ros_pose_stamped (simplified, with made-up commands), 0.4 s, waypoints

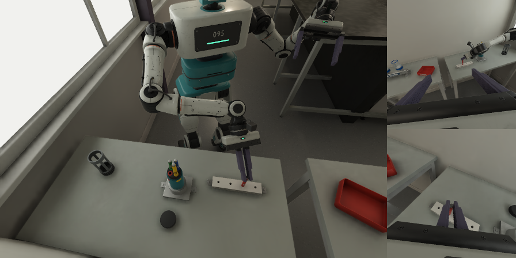R 636 -57 863, 73 -5 -68, -7 -100 0, 12. L 352 331 1113, 70 -57 -42, -62 -78 2, 128. Base. Camera 842 -303 1487, -61 15 -78, 29 96 -4
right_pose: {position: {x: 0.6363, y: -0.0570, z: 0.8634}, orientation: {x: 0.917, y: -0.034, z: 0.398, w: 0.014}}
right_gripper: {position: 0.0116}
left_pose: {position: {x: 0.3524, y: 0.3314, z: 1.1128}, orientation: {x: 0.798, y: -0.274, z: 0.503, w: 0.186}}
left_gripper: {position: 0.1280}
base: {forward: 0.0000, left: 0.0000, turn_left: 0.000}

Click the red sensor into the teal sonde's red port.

right_pose: {position: {x: 0.6323, y: -0.0703, z: 0.9163}, orientation: {x: 0.917, y: -0.025, z: 0.399, w: 0.010}}
right_gripper: {position: 0.0000}
left_pose: {position: {x: 0.3524, y: 0.3314, z: 1.1129}, orientation: {x: 0.798, y: -0.274, z: 0.503, w: 0.186}}
base: {forward: 0.0000, left: -0.0001, turn_left: 0.000}
